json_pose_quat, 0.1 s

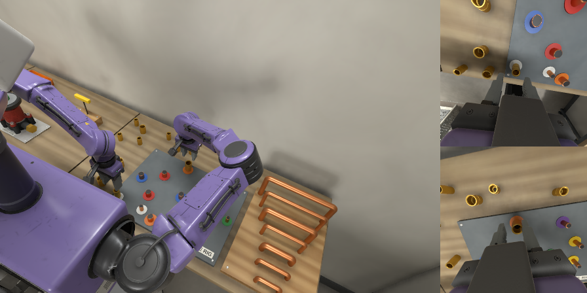R 567 -80 954, 18 0 -98, -1 -100 0, 36. L 302 92 964, -1 0 -100, -2 -100 0, 43. Base. Camera -39 -369 1741, 66 18 -73, 40 -91 14
{"right": {"position": [0.567, -0.080, 0.954], "rotation": [0.000, 0.996, -0.004, 0.089], "gripper": 0.036}, "left": {"position": [0.302, 0.092, 0.964], "rotation": [0.000, -1.000, 0.010, 0.006], "gripper": 0.043}, "base": [0.000, 0.000, 0.000]}

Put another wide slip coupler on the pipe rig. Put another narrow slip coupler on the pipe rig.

{"right": {"position": [0.612, -0.062, 0.944], "rotation": [0.002, 0.996, -0.004, 0.088]}, "left": {"position": [0.293, 0.128, 0.953], "rotation": [0.006, -0.996, 0.073, 0.057]}}
